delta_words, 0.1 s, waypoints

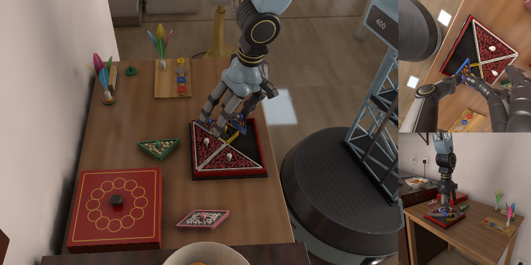R 114 710 685, -5 100 -2, -85 -5 -52, 6, tips 0 -18 175, 30 97 175, 0 12 178, -30 102 173. Base. Camera 818, 0 76 65, 100 0 0

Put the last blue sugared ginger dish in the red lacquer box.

R left 2 down 5 near 28 ccw 5 close 6t500512495i500498501m500481491r500498500 B500500500
